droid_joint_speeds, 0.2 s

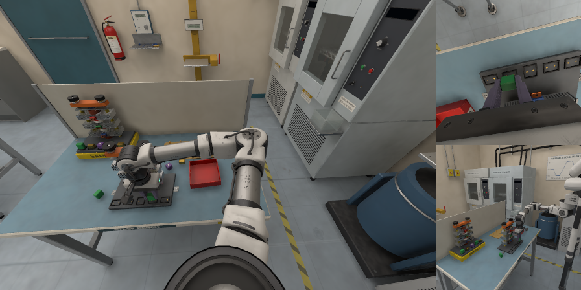R joints 15 89 -97 118 -94 84 -86, 546 302 61, 0 2 -100, -16 99 1, 29. Torso joints 669. Base. Camera 252 8 645, 72 7 -69, 9 -100 0

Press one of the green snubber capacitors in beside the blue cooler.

[-0.05, -0.06, -0.10, -0.08, -0.10, -0.07, -0.01, 0.84, 0.000, 0.000, 0.000, 0.00]
